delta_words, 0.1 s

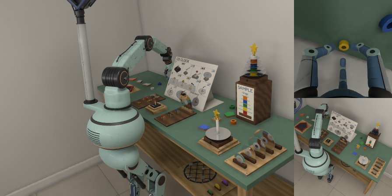R 114 701 2039, 15 95 27, -54 -15 83, 46, tips 0 -31 147, 27 15 147, -27 15 146. Base. Camera 742, -6 39 92, 99 15 0

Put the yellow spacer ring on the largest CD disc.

R down 16 away 5 tipaway 0 open 1t500500500i500500500m500500500 B500500500
